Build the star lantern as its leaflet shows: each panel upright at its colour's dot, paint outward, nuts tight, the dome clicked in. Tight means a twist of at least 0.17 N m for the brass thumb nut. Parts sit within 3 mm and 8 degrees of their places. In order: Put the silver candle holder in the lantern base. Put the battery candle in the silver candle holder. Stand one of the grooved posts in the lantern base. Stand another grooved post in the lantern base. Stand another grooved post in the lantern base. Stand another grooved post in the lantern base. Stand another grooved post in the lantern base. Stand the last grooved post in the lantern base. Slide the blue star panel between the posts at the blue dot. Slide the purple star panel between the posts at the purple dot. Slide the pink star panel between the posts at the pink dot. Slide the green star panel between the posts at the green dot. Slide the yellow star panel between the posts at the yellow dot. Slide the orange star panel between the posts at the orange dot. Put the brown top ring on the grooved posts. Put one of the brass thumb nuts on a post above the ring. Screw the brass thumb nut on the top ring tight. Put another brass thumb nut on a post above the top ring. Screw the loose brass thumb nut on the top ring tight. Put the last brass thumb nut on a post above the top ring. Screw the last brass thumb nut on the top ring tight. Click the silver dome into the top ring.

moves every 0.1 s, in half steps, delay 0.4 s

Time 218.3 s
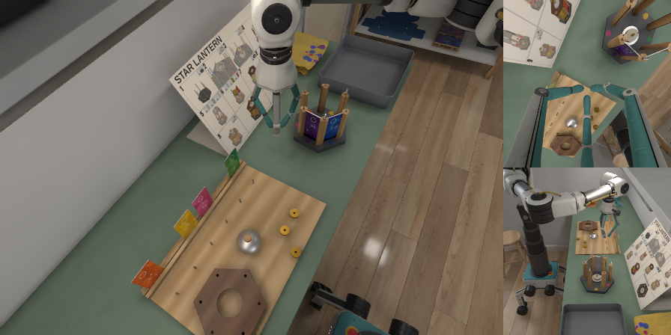C558 R501630357500600500590500456016t500486700i512507699m488507699e591563367

R427496441500364502500
R427496441500366502500
R427498441500366502500
R427498441500366502500
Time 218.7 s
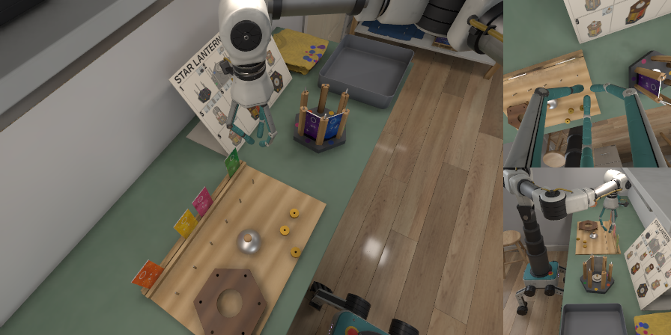C558 R489630348501600500595499530016t500486700i512507699m488507699e577563366

R427498441500364502500
R427498441500364500500
R427498441500366500500
R427502441500366500500
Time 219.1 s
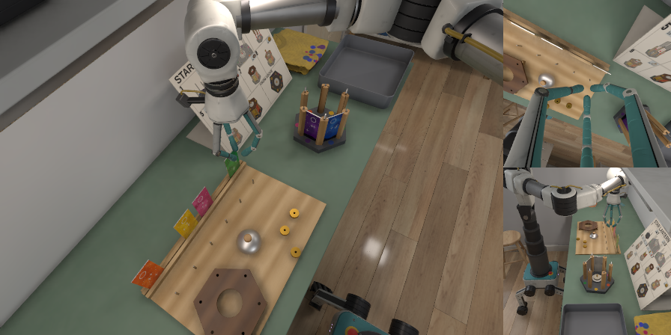C558 R477630338500600500548500587016t500486700i512507699m488507699e564564362

R429508441500368502500
R437524446500380502500
R448542457500402502500
R465554469500432502500
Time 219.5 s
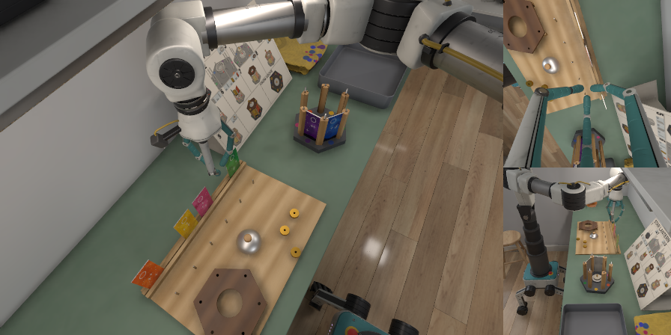C558 R465630329501600500475500597016t500486700i512507699m488507699e550564357

R482552482500462502500
R493540491500482500500
hold
hold
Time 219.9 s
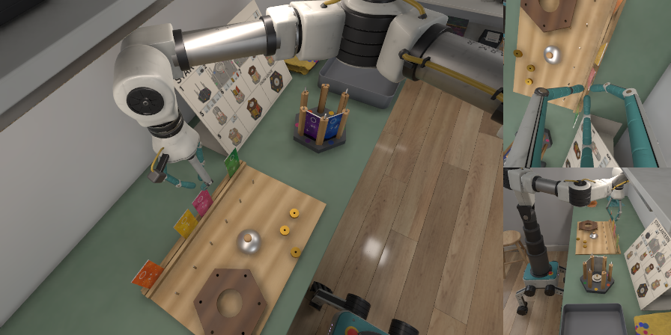C558 R455635321501600500421500562016t500486700i512507699m488507699e539564350

hold
hold
hold
hold
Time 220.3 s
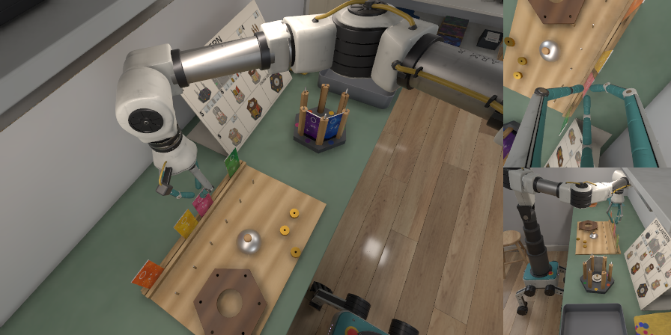C558 R453641320501600500415501552016t500486700i512507699m488507699e537568348

hold
R500506498
R498516500
R496534502
R496546500
R498546500
R500534498
R500518498
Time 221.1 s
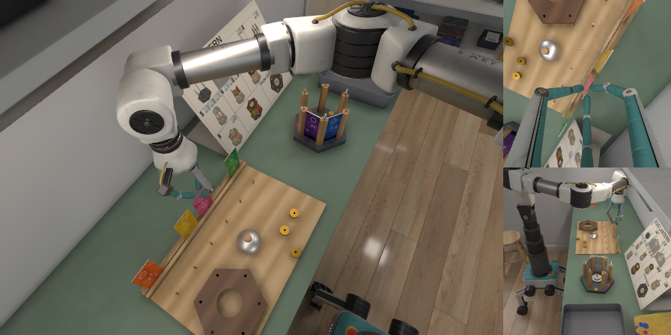C558 R453642320501600500415501552016t500486700i512507699m488507699e537568348

hold
hold
hold
hold
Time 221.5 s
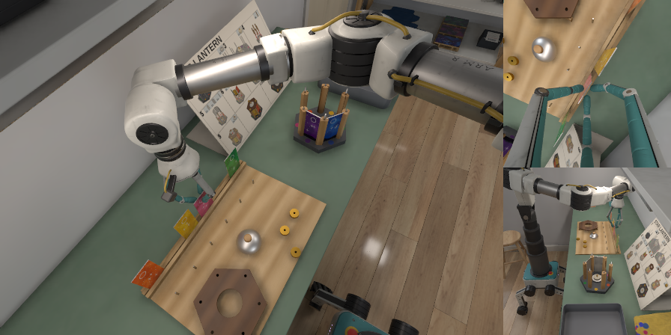C558 R452649320501600500415501552016t500486700i512507699m488507699e537572347

Rt500505500i496498500m504498500
hold
Rt500505500
Rt500505500i496498500m504498500
Rt500505500
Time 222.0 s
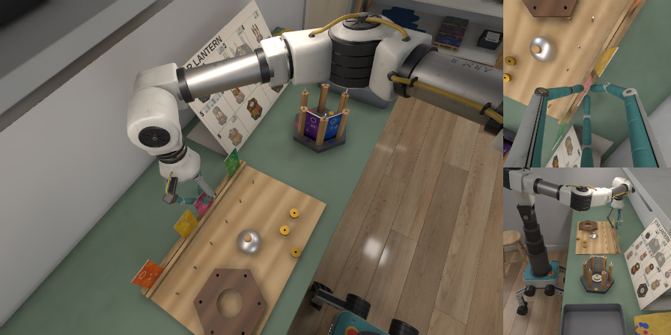C558 R452651320501600500415501552015t500486700i512507699m488507699e537572347

Rt500500499i496497500m504498500
Rt500500499i501500500m504497500
Rm504497500
Rt500508498i493495497m506495497
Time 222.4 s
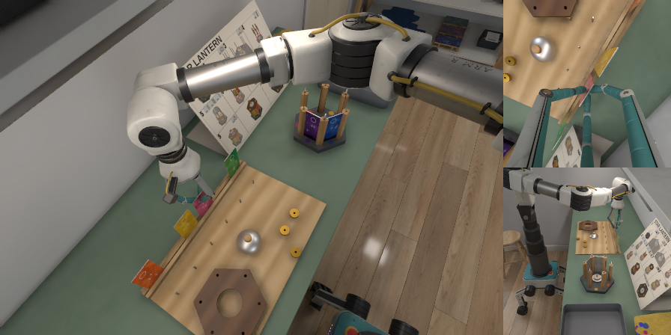C558 R452651320501600500415501552004t500492700i507505699m492505699e537572347

Rt500518493i479487490m518489490
Rt500526488i468481483m529482482
Rt500527487i467481481m531481481
R500492496t500526488i468481481
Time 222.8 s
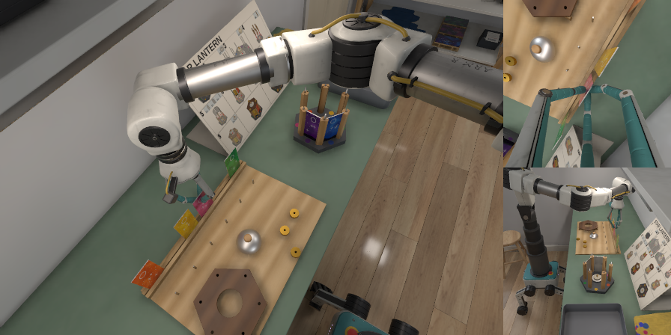C558 R452651320501600500415501552003t500491700i508505700m496504700e537572347

R502480496
R502456496
R507426495
R511396491
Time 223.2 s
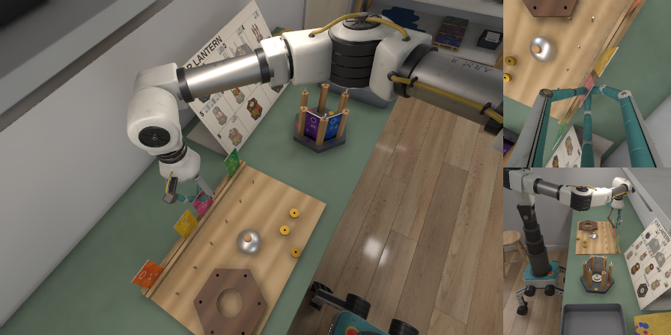C558 R452651320501600500415501552000t500495698i504504699m497503699e537572347

R519374486
R529372487500504500500
R535386493500512500500
R543412514500530500500e536456526
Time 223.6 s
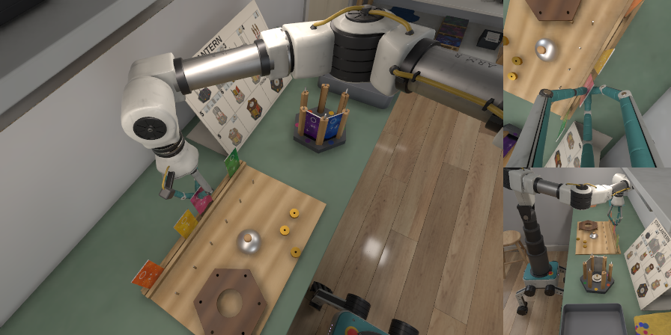C558 R453643320500600500415500552000t500495698i504504699m497503699e537570348

R553442539500554500500
R564466566498578498500
R578484590498600498500
R586492605496616498500
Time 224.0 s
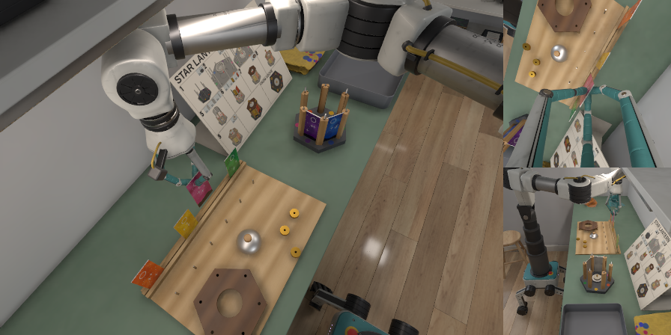C558 R457624319500600500417500555000t500495698i504504699m497503699e539561351

R590496611498624498500
R592496613498626498500
R592498613498628496500
R591498615498628496500
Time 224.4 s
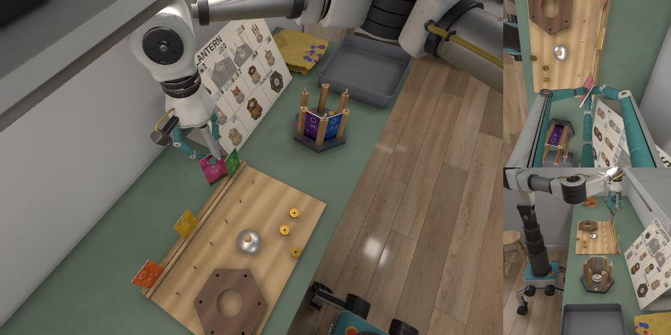C558 R467618330500600499448501586000t500495698i504504699m497503699e549557357

R591498615498628496500
R591498615498628496500
R594498613498628496500
R594496613498628496500
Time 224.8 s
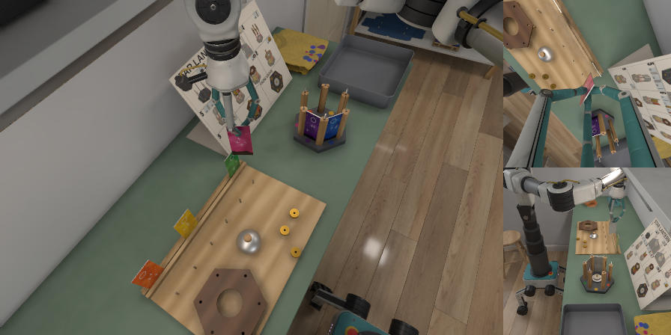C558 R482618349500600498517502599000t500495698i504504699m497503699e567558364

R592496613499626494500
R590496609499618494500
R585498599499606494500e564494498
R583498582500582496500e560490498
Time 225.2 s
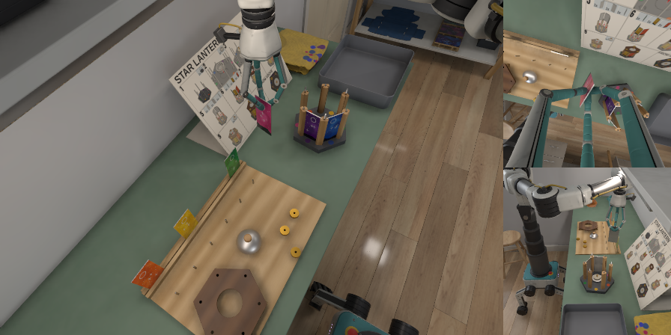C558 R497619369500600496578503562000t500495698i504504699m497503699e583559367

R582496562500552498500
R575496537500526498500
R563496518
R542496502
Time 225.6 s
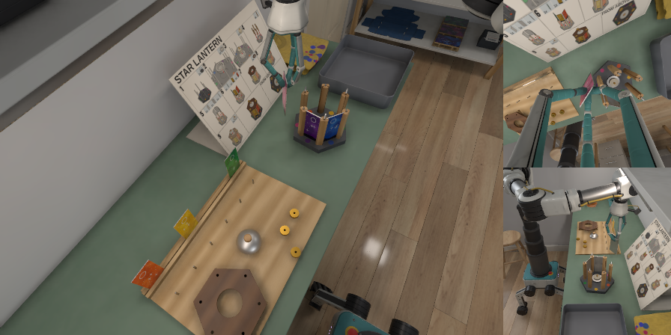C558 R511619387500600495600501502000t500495698i504504699m497503699e596558367

hold
R509496495
hold
hold
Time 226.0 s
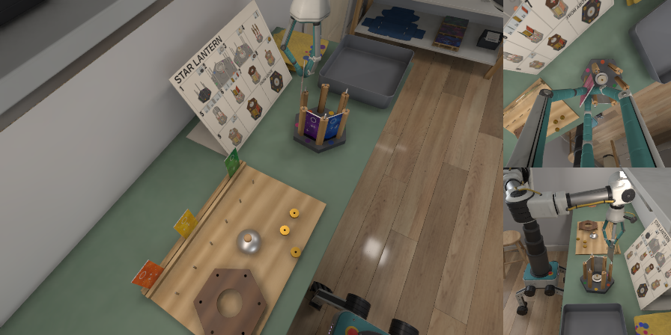C558 R523619394499600494599500485000t500495698i504504699m497503699e605557367

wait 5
R500500498
R502502498500502502500
R502504498
hold
R500502496
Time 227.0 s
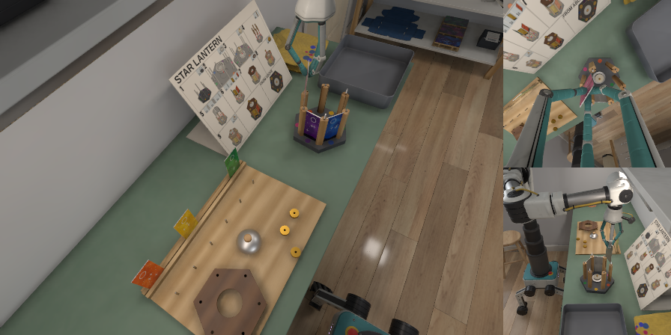C558 R525618394500600495599499485000t500495698i504504699m497503699e608557366

hold
R500502498
R502500502
hold
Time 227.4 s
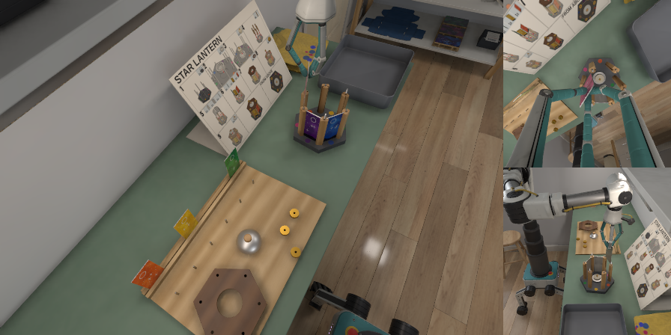C558 R525619394499600494599500484000t500495698i504504699m497503699e608557366

R502502500
R500504498
R500508498
hold
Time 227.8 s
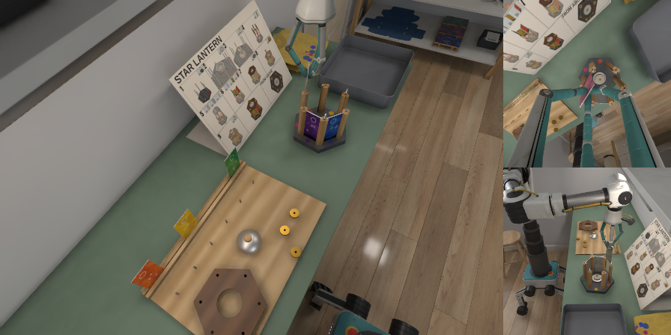C558 R525620394499600494599500484000t500495698i504504698m497503699e608557366

hold
hold
R502502500
R502498500
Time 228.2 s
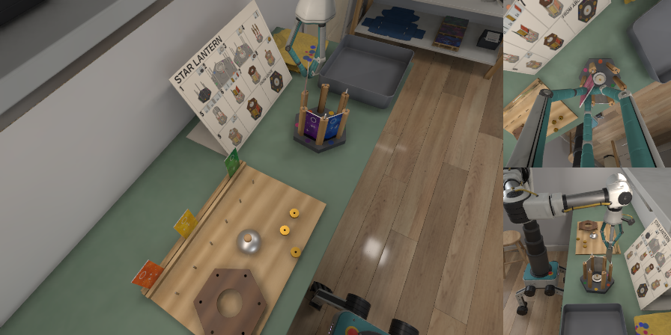C558 R524620394499600494599501484000t500495698i504504698m497504699e608557366

R502494498
R503490494
hold
hold
R501494494
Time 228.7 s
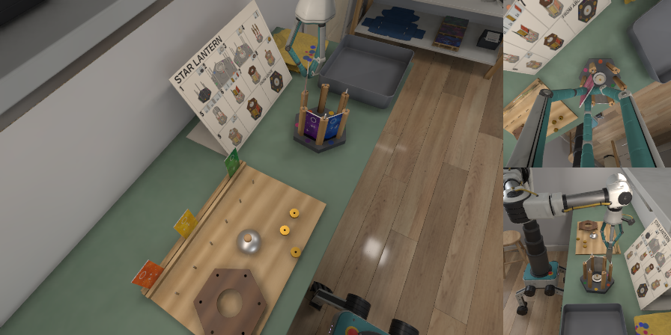C558 R524620394499600494599500484000t500495698i504504698m497504699e608557366

hold
hold
hold
hold
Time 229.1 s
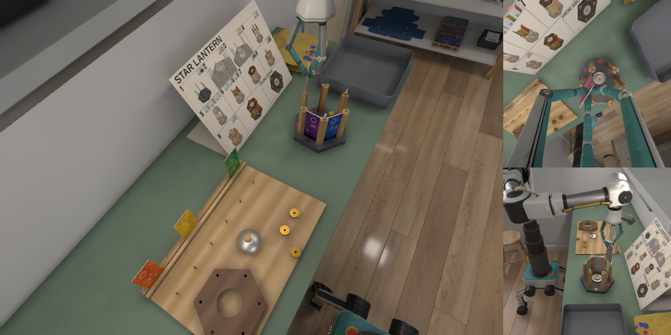C558 R525619394499600494599500484000t500495698i504504698m497504699e609557366

R500498496
R501500494500498500500
hold
R502502496
R502502496
hold
R500502498
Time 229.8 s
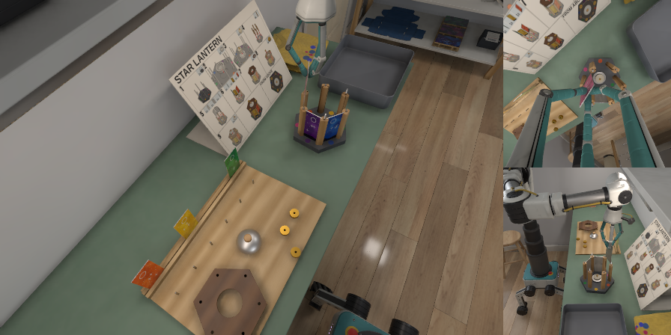C558 R525619394499600494599500485000t500495698i504504698m497504699e608557366

R500500500
hold
R502500500
R502502498
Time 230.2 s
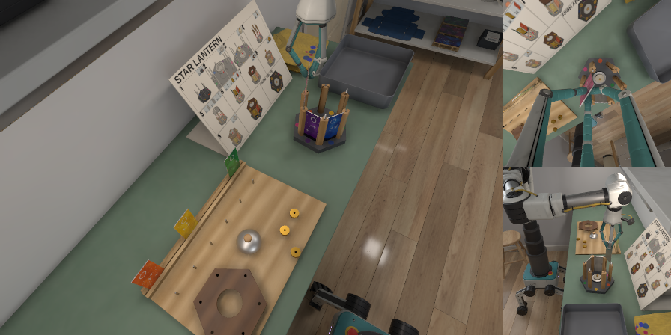C558 R525620393499600494599500485000t500495698i504504698m497504699e609557366

R502504498
hold
R500500496
hold
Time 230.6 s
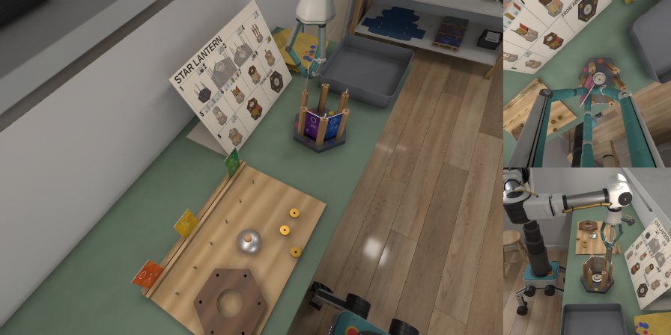C558 R525620394499600494599500485000t500495698i504504698m497504699e609558366

hold
R499506494504500498500
R497518490506500497500
R497538488509500495500
R495556487509500495500
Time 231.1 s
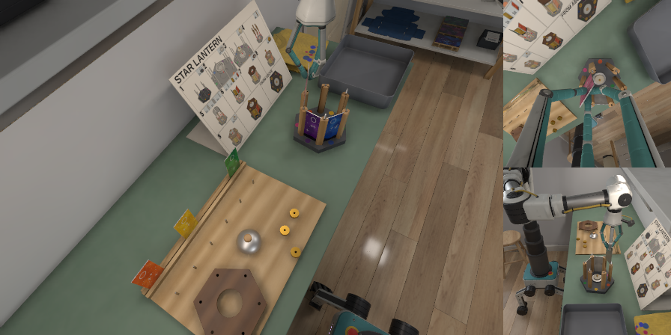C558 R525621394499600494599500485000t500495698i504504698m497504699e609558366

R497578492
R499594494
R502596496502502500500
R502586498
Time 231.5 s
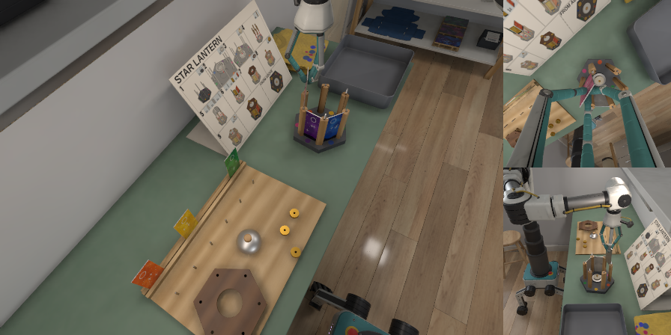C558 R525625393501600497599499485000t500495698i504504698m497504699e608558366

R502564498
R502542498
R500522496
R502508496
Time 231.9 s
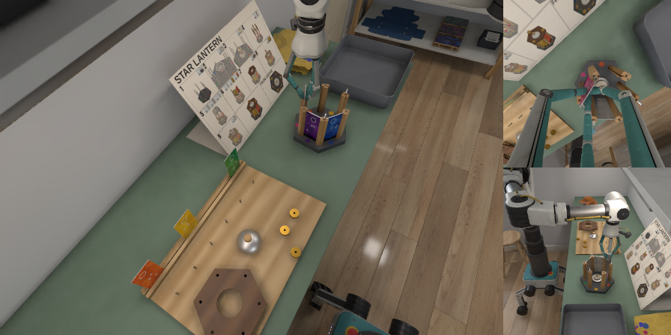C558 R524640393502600499599498485000t500495698i504504698m497504699e608562366

hold
hold
Rt500519492i476485487m523485487
Rt500507498i492495497m508495497
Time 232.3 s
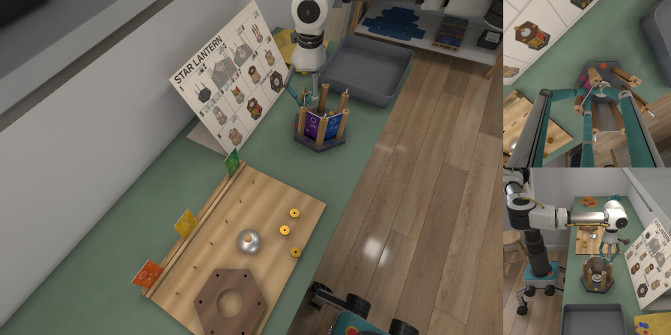C558 R524648393502600499599498484000t500495698i504504698m497504699e608564366

Rt500499500i501500500m499500500
Rt500499500i501500500m499500500
Rt500499500i501500500m499500500
Rt500499500i501501500m498501500
Rt500495500i504502500m494503500
Rt500493500i505502500m493503500
Rt500495500m495501500
Rt500499500i503501500
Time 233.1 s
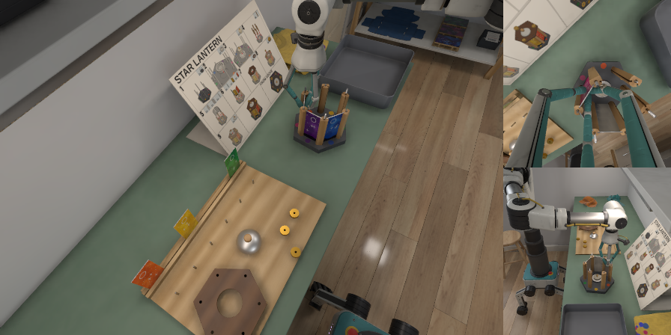C558 R524648393502600500599498484003t500492699i506505699m495505699e608564366

hold
Ri501500500
R500494498t500500501
R500484498
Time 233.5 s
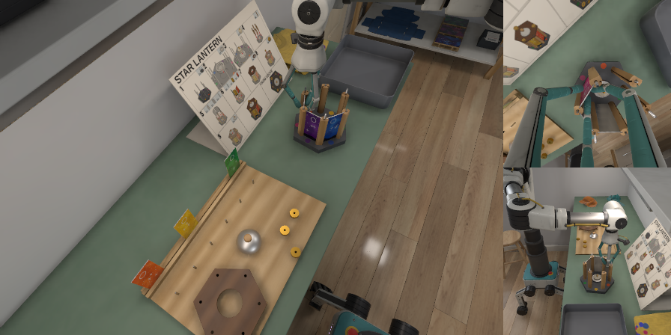C558 R524648393502600500599498484016t500485699i511507699m488507699e608564366

R500468496
R500440496500500502500
R501418494
R491412489500502502500
R476422478502504502500
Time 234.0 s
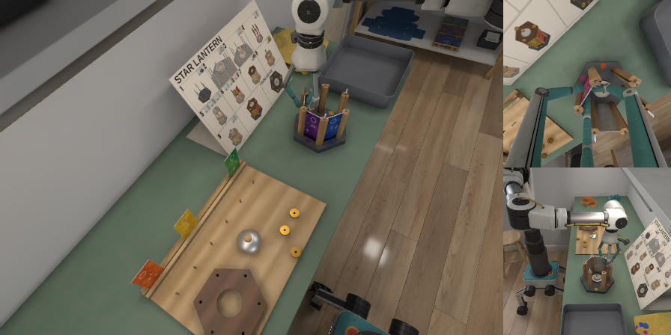C558 R524647393502600500599498484016t500486700i512507699m488507699e608564366

R452446457502510502500e469488505
R425468439500516500500e447492507
R403486418500520500500
R385494405500524500500
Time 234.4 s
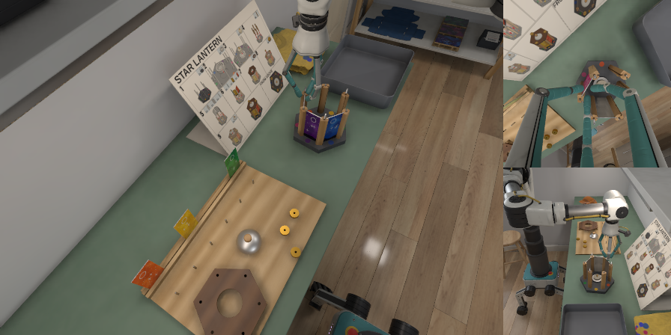C558 R524635392501600500599499483016t500486700i512507699m488507699e609562366

R377496398500526500500
R376496394500526500500
R374498393500526500500
R375498396500526500500
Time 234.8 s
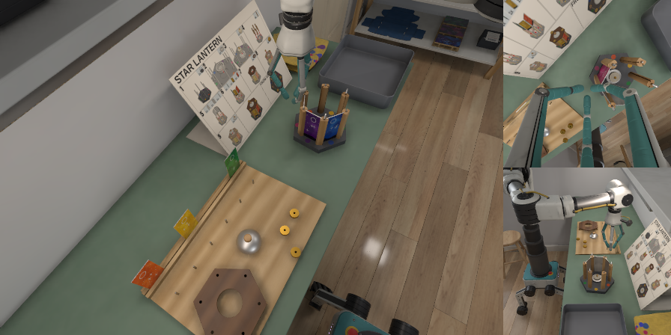C558 R512630383500600500597500475016t500486700i512507699m488507699e601560367

R381504400500526500500
R392512409500524500500
R416534428500518502500
R443554448500512502500
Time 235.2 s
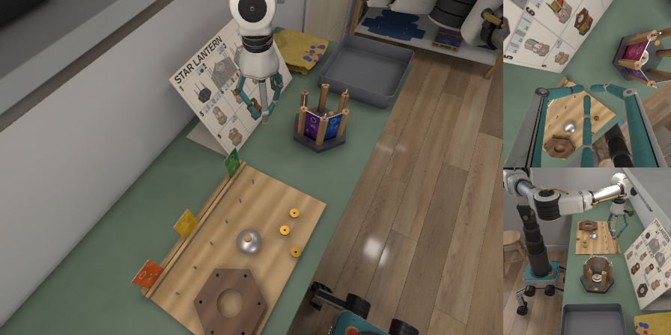C558 R491630366500600500592500461016t500486700i512507699m488507699e583562367

R469558471
R487548487502504500500
R495528493
R500514496
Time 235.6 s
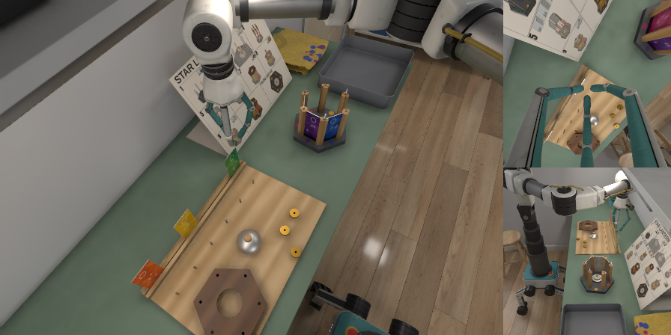C558 R474633352500600500586499450016t500486700i512507699m488507699e564564363

R500502496500500502500
hold
hold
hold
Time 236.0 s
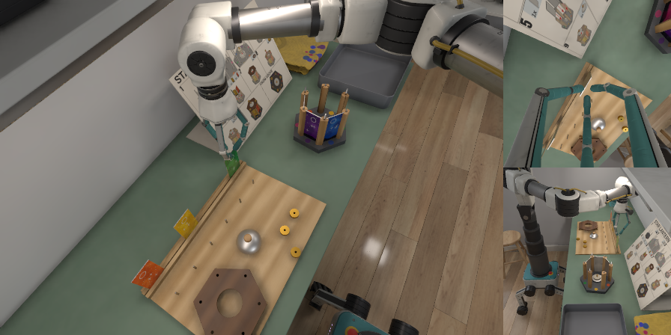C558 R471641350500600500585500448016t500486700i512507699m488507699e560567361

hold
R498504498
R498514500
R496532500
R498546498
R498546498
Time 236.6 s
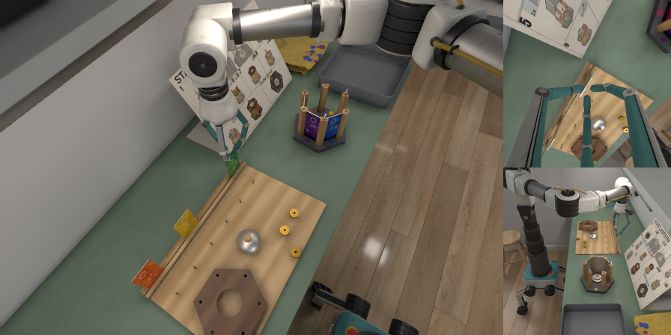C558 R471641350500600500585500448016t500486700i512507699m488507699e560568361

R500536496
R500520498
hold
hold
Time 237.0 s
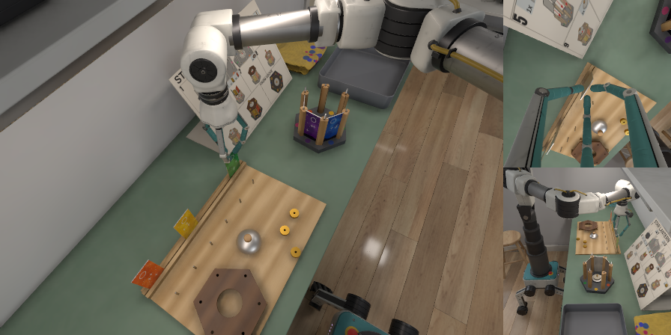C558 R471646350500600500585500448016t500486700i512507699m488507699e559570360

hold
R500496496
hold
hold
